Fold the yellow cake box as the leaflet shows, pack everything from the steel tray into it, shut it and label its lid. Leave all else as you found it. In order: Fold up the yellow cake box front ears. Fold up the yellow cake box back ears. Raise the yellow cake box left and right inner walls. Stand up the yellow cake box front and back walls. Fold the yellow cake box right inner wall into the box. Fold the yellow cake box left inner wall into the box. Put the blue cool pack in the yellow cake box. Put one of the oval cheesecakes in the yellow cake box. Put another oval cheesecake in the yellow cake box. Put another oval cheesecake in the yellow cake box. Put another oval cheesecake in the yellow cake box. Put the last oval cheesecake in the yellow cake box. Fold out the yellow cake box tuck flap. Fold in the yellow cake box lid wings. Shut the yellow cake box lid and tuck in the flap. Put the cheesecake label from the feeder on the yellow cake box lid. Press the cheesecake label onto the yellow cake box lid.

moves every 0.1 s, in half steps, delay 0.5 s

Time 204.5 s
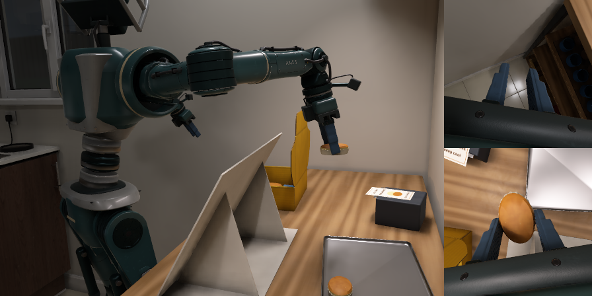C511 R566547486524597500500500400045e498498434 L470566661548582531555500416026e371538654

R443468582500508500500
R444474585502508501500
R444480585502508501500e560502583 Le500500500
R443490587501508503500e554492587 Le500500500
R446500590501508503500e545482592
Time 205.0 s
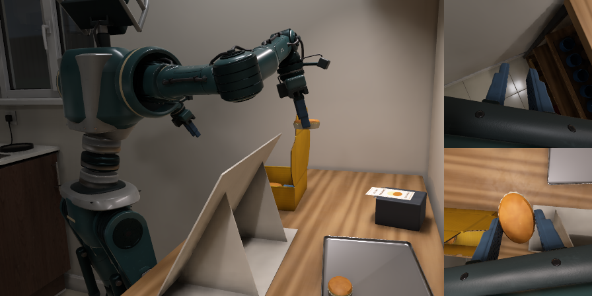C511 R553535509524597498493500400045e511501443 L470566661548582531555500416026e371538654

R454514591500508500500e538472588
R462526593500508500500e530466587
R473544588502506501500e520468580
R484558582502506501500e514480574
R500572572502508501500e511504566
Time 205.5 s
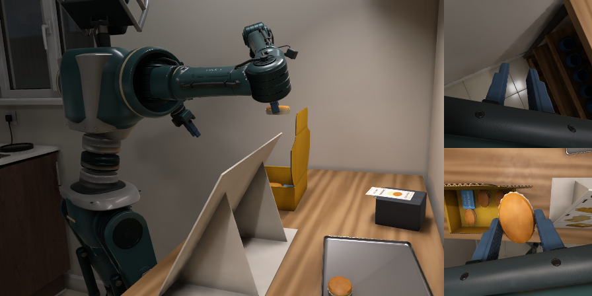C511 R537528532524597496486500401045e528503464 L470566661548582531555500416026e371538654

R508582562502508501500
R515590552502508501500
R519596541502508501500
R523600527502506501500
R527602518500506500500
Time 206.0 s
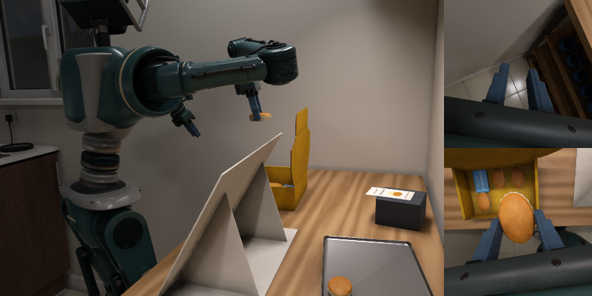C511 R527537557524597494478499402045e535495488 L470566661548582531555500416026e371538654

R530602506500508500500
R529596499503506499500
R518560495503504499500
R506520496
hold
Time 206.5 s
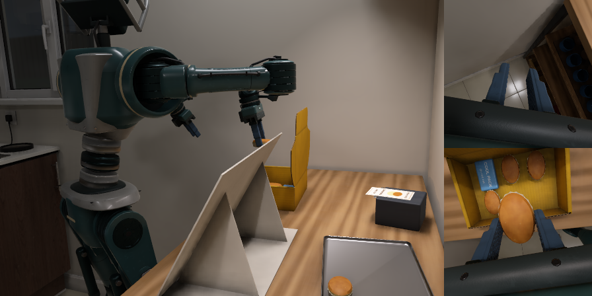C511 R531562570523597492471499404045e537505501 L470566661548582531555500416026e371538654

hold
hold
Re502480505
R500500500e503466508
R499500502e503456514
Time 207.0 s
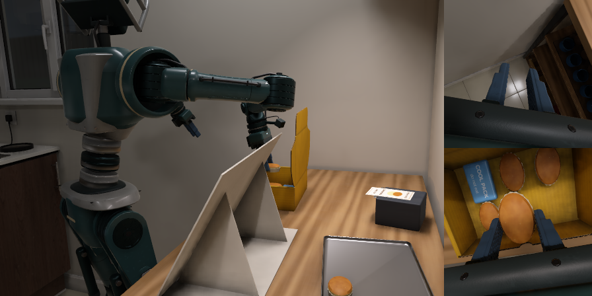C511 R536581571523597492466500406045e536513502 L470566661548582531555500416026e371538654

Re502456516
Re500456515 Le500502500
Re498454514
R500498500
hold
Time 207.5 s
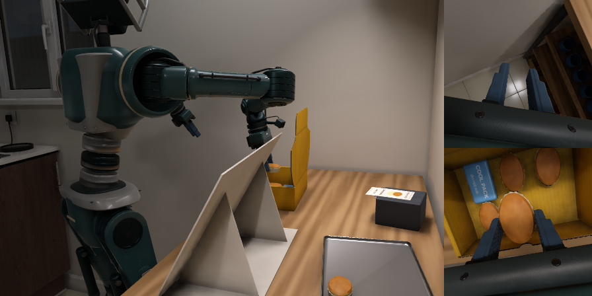C511 R536581571523597492466500406045e536510503 L470566661548582531555500416026e371538654

hold
hold
R496538500
R493574501500498500500e499532522
R493582501e497534523
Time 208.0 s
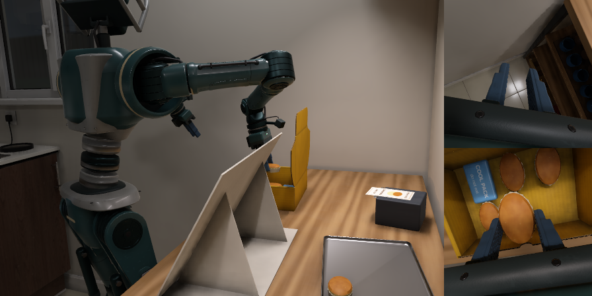C511 R536581571523597492466500406045e536499506 L470566661548582531555500416026e371539654

R495572502
R496554498
R499534497
R505518498
R508508497500500500508
R505504498
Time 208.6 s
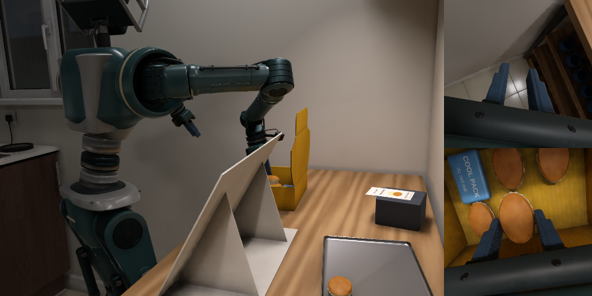C511 R535593571523597492467500406045e536505510 L470566661548582531555500416026e371538654

hold
R500500500
hold
hold
R500462500
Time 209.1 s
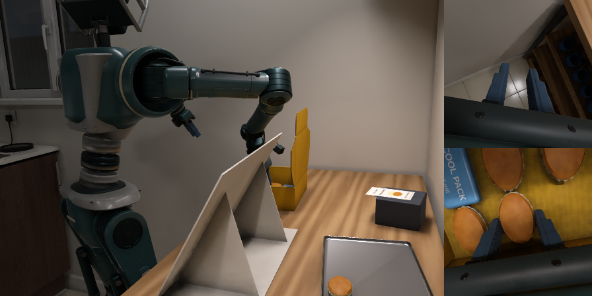C511 R536602571523597492467500406050e536510512 L470566661548582531555500416026e371538654

R499426502e505458485
R499414502e502452481
R501416498500502500500e501456477
R500408496499510502500e500456480
R496402489499518502505e498456480
R492398483500522500500e496450474
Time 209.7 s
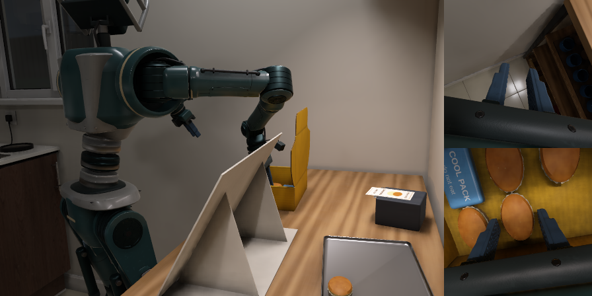C511 R536597571523597492467500406053e536508511 L470566661548582531554500416026e371538654

R489402476498522499500
R486404468500522500500
R484408456499522502500
R484414445499522502500
R486420437498522499500
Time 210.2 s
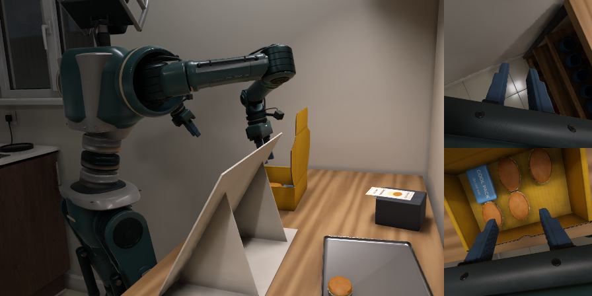C511 R535571569522597490458500409058e536495504 L470566661548582531555500416026e371538654

R492430427498524499500e484480432
R501440418499524502500e479490421
R513456410499522502500
R526470404497522501500
R542488407497522501500
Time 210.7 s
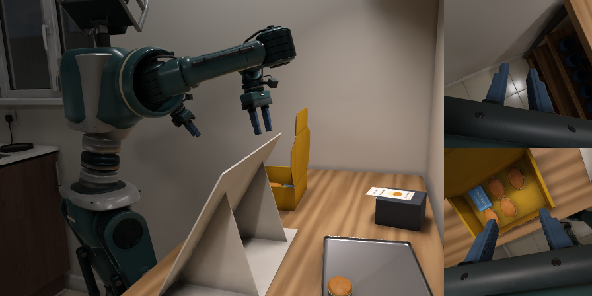C511 R531546557519597486441500420058e534486492 L470566661548582531554500416026e371538654

R553502412498522499500
R562514416498524499500
R565522419498524499500
R566530424498522499500
R567534425498522499500
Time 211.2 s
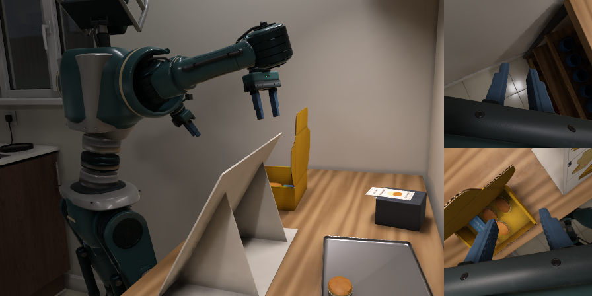C511 R535532534516597482425500434058e528486470 L470566661548582531554500416026e371538654

R565536426498522499500
R563538425498522499500
R561542424498522499500
R556544422498522499500
R547546420501520498500
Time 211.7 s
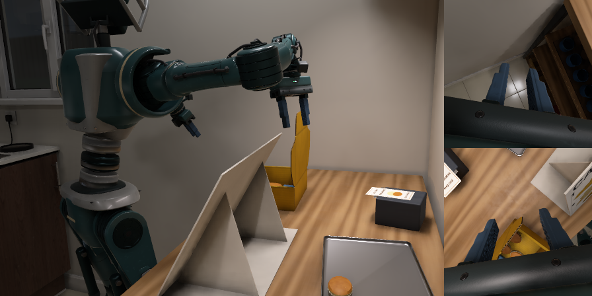C511 R552538512511597479412500452058e521497454 L470566661548582531554500416026e371538654

R540548417501520498500
R531548413498522499500
R520546408498522499500
R506544407499522497500e468526473 Le500500500
R493542405499522497500e463532471
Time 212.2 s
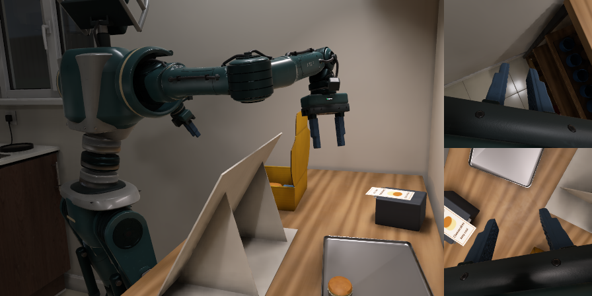C511 R568549491506597477404499471058e516502448 L470566661548582531554500416026e371538654

R483540408500522500500e458532471
R472538407500522500500e454526469
R465536409500522500500e450524470
R458536410498522499500e447526473
R455536413498522499500e443528475
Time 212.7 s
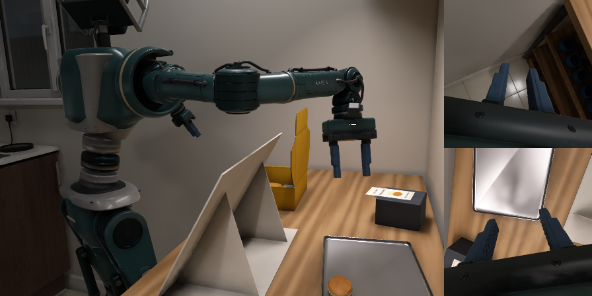C511 R574561466502597476400500492058e509507441 L470566661548582531554500416026e371538654

R451538418500522500500
R451544422500522500500
R456546431498520499500
R472530459
R490510487500504500500
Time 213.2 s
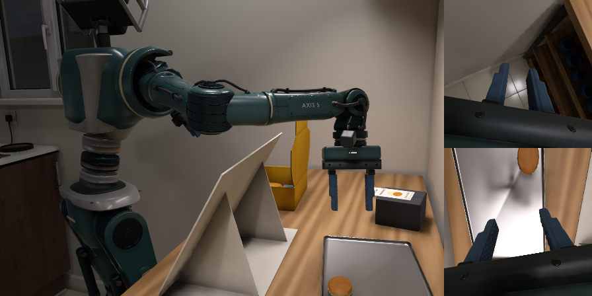C511 R565572441497597476401500513058e496515433 L470565661548582531554500416026e371538654

hold
hold
hold
hold
hold
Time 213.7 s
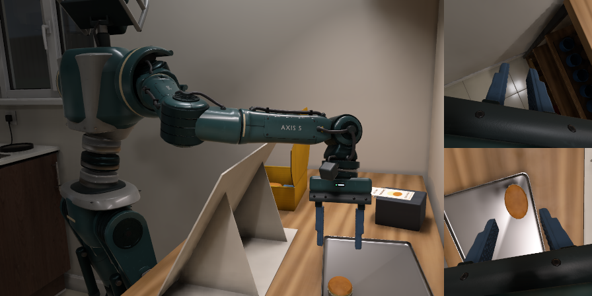C511 R555582424493597477404500529058e484519429 L470566661548582531554500416026e371538654

R500498500e503480497
Re509460495
R500498500e512456497
Re512460498
Re509462499
R501498498e513466501
Re513464501
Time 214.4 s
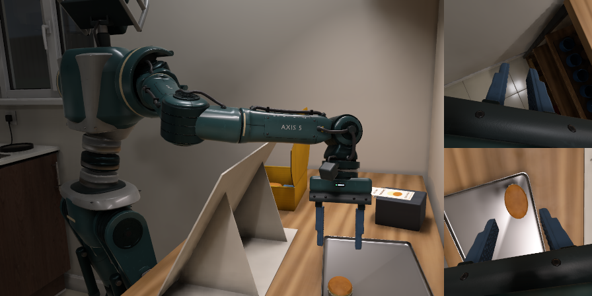C511 R555582424493597477404500529058e484518428 L470566661548582531555500416026e371538654

Re511466505 Le500496500
Re511468505 Le500496500
R500500500e508470506
R502498501e512468507
Re508476506
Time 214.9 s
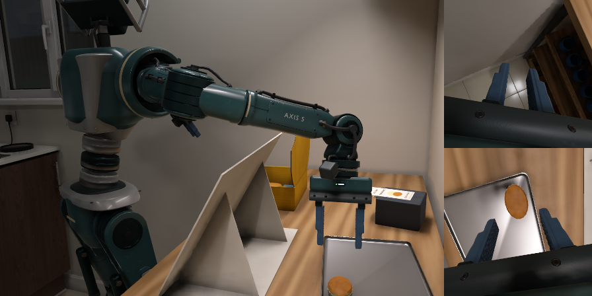C511 R555582424493597477404500529058e487507428 L470566661548582531555500416026e371539654

hold
hold
hold
R501534494500502500500
R500568489500504500500
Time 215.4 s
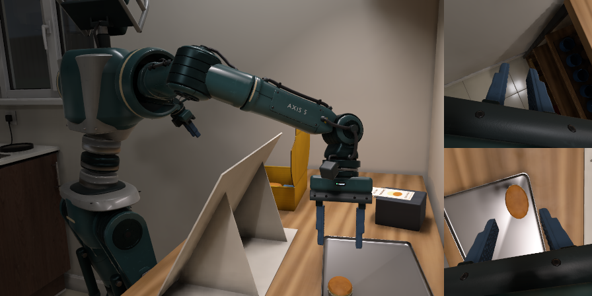C511 R555582425493597477404500529058e490498430 L470566661548582531555500416026e371538654

R499574487
R497560486
R495542487
R498528490
R515514491
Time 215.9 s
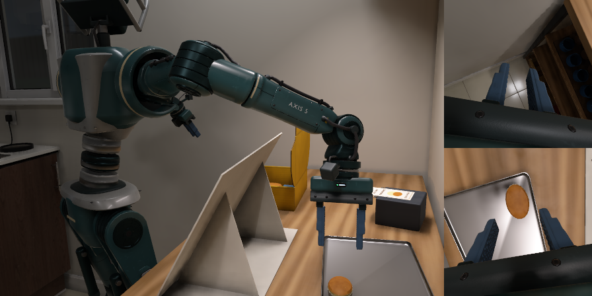C511 R555584424492597477405500530058e492497430 L469566661548582531555500416026e371538654

R528506490
R520510493
R508516497
R500512500
R500504500498500499500
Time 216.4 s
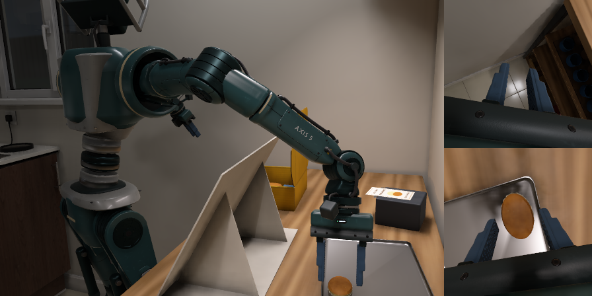C511 R554599421492597477405500531058e498500434 L470566661548582531554500416026e371538654

hold
R500500500500500500497
hold
R500500500500500500497
hold
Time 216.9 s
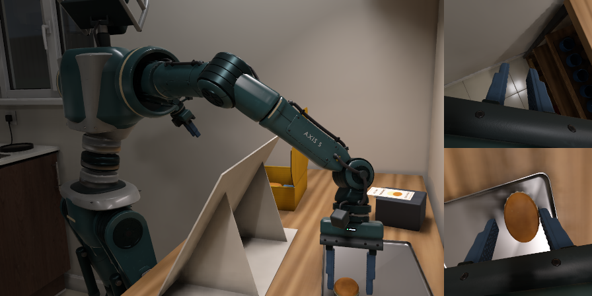C511 R558602419492597477405500531058e503502437 L470566661548582531555500416026e371538654

R500500500500500500497
hold
R500500500500500500497
hold
R500500500500500500497
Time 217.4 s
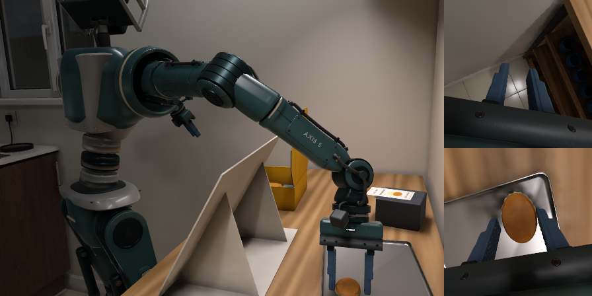C511 R558602419492597477405500531052e503502437 L470566661548582531555500416026e371538654

hold
R500500500500500500497
hold
hold
R500470504
R504438511
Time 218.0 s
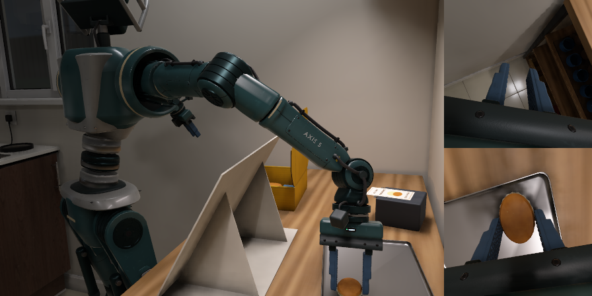C511 R558602419492597477405500531045e503502437 L470566661548582531555500416026e371538654

R507418525
R510414543
R512422562500498500500
R514432578500494500500e491498496
R515442587499486502500e502506501
R515446591501476503500
R513452595502472501500
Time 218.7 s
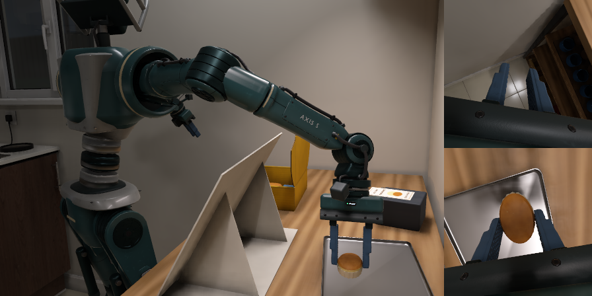C511 R559588424493597477405500531045e498499433 L470566661548582531555500416026e371538654

R509454595500472500500
R505454594500472500500
R503454595500472500500
R498454595502472501500
R492452595501472503500
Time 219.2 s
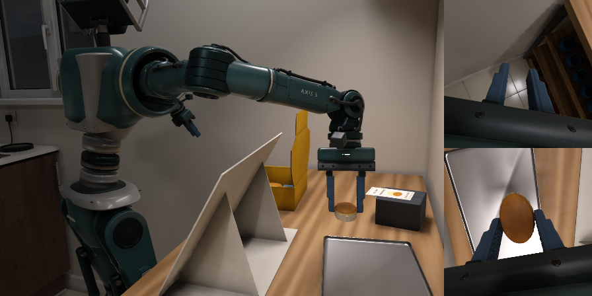C511 R563571446496597476402500517045e496498433 L470566661548582531555500416026e371538654

R485452591499472502500
R480452592500472500500
R475454589500472500500
R470456589502472501500
R465460592502472501500
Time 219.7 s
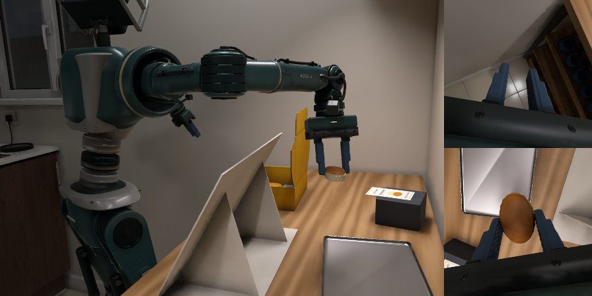C511 R563558472502597476400500490045e503500436 L470566661548582531555500416026e371538654

R460466592500472500500
R454474591499472502500
R451482592501472503500
R451494592502472501500e544504558
R451504592500474500500e544502565
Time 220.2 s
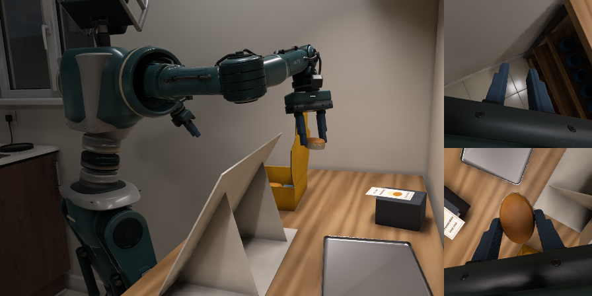C511 R556545497509597478407500464045e512502444 L470566661548582531555500416026e371538654

R451516592500474500500e541506572
R452526590501472503500e536504572
R456540586501470503500e530500572
R461550581500472500500
R468566573500472500500
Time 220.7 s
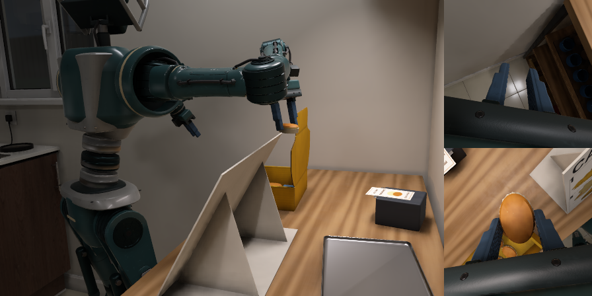C511 R543540522515597481420500440045e524504458 L470566661548582531555500416026e371538654

R478580562502472501500
R490590548502472501500
R501598533502472501500
R513602516500472500500
R520596504501472498500e494526493
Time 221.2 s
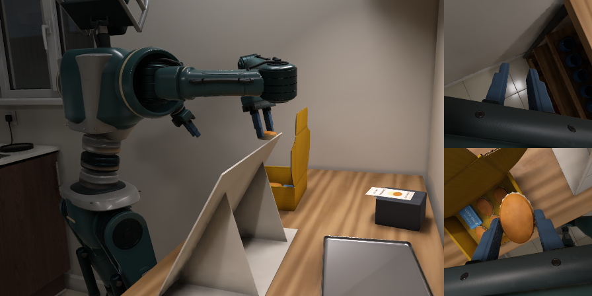C511 R531550546519597484439499421045e534506479 L470566661548582531555500416026e371538654

R513560499503482499500
hold
R503502499500500500500
hold
hold
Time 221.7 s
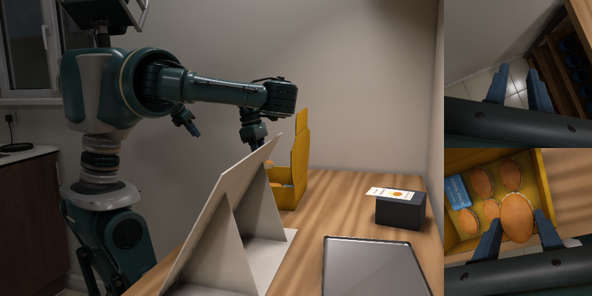C511 R530576556522597490462499407045e535516488 L470566661548582531555500416026e371538654

hold
Re504482502
Re507466505
Re507458509
R497498501e506458511
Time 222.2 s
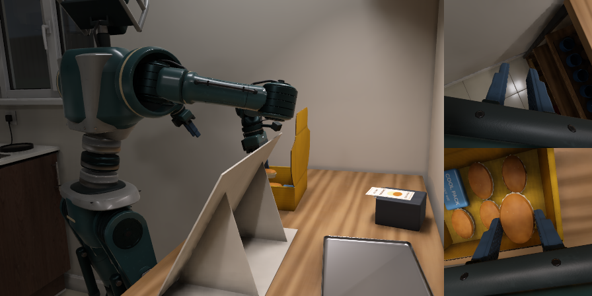C511 R531581556522597492467500406045e534518487 L470566661548582531555500416026e371538654

Re505456513
Re505456513
R499500502e503458514 Le500502500
Re502464512
hold
